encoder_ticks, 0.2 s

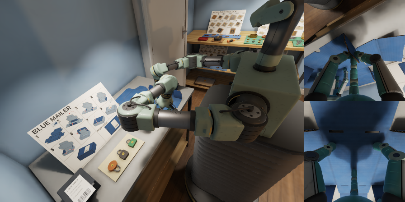R joints 75 19 -77 85 116 -119 -51, 534 -74 17, -1 0 -100, -90 43 1, 101, tips 0 -58 147, 51 30 146, -51 29 146. L joints 92 27 -97 124 109 -104 45, 425 83 62, 21 1 -98, -7 100 0, 0, tips 0 8 146, 4 -5 146, -6 -5 145. Torso joints 339. Base. Camera 94 582 677, 48 -59 -65, -84 -53 -13
2904,2268,1172,3019,3370,692,1473,101,0,-58,147,51,30,146,-51,29,146,3099,2358,944,3462,3291,862,2558,0,0,8,146,4,-5,146,-6,-5,145,339,0,0,2048

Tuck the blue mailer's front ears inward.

2885,2268,1173,3018,3344,703,1467,102,0,-57,147,47,27,148,-58,30,146,3096,2359,954,3421,3311,865,2512,38,0,-20,125,-27,16,113,26,16,114,339,0,0,2048
